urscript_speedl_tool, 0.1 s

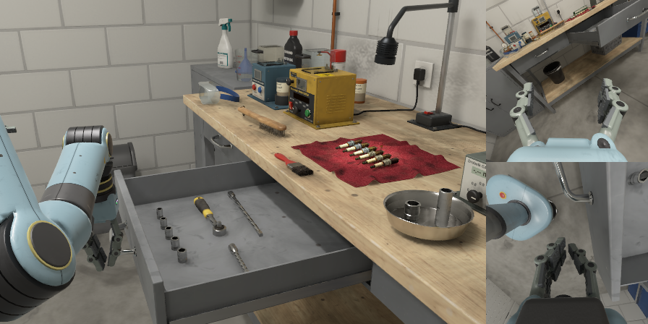R -264 473 747, 2 100 1, 99 -2 13, 5. L -733 432 1349, 99 17 -1, -9 43 -90, 104. Camera 557, 0 35 94, 100 1 0

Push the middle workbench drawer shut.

speedl(in_tool([-0.026, 0.007, 0.068, -0.34, 0.18, 0.65]), a=5) # right
rq_move(236) # right
speedl(in_tool([0.000, 0.000, 0.000, 0.00, 0.00, 0.00]), a=5) # left
rq_move(0) # left
